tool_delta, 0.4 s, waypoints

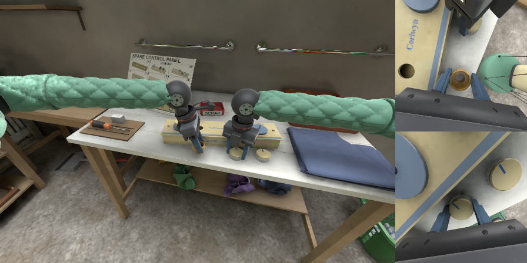R 147 423 444, 0 100 0, 83 0 -56, 50. L 10 391 454, 35 94 -3, -7 -1 -100, 45. Base. Camera 439, 0 59 81, 100 0 0

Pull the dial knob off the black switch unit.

R500500501500500500490 L495500511500500500490 B500500500
